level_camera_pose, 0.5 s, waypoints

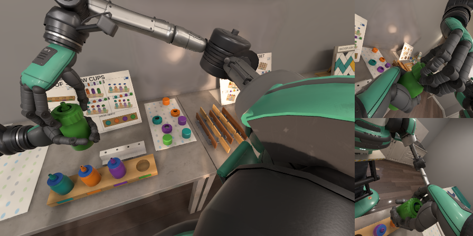R -240 218 245, -4 100 -5, -45 -6 -89, 51, tips 15 16 124, 21 81 125, 4 84 125, -12 78 122, -27 77 109. L -213 278 231, 93 8 -36, -35 -4 -93, 11, tips 16 -27 122, 21 -59 124, 5 -47 121, -12 -54 120, -27 -67 109. Base. Head -44 42. Camera 612, 1 68 73, 100 -1 0
R440554311496600495455494411051t500500500i500500500m500500500r500500500l500500500 L447570308593508464465496407011t500500500i500500500m500500500r500500500l500500500 B500500500 E500500

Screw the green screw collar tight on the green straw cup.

R439554310496600496401495488036t500505500i499495500m500496499l500501500 L447570310599510493493497400000t500475493i499510497m500501500r500503499l501503500 E501500
